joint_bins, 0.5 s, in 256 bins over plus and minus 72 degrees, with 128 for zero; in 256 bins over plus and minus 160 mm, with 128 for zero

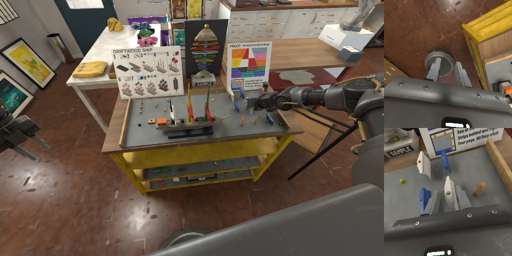R joints 84 54 -124 76 -8 -20 -64, 703 -521 877, 76 -9 -64, -13 -99 0, 39. L joints 113 47 -126 87 -74 24 -11, 526 422 1001, -11 -9 -99, 67 -74 -1, 35. Torso joints 763. Base. Camera 125 -20 1455, 62 -16 -76, -26 -97 0

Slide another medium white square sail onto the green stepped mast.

128 128 128 128 128 128 128 0 128 128 128 128 128 128 128 81 128 128 128 128
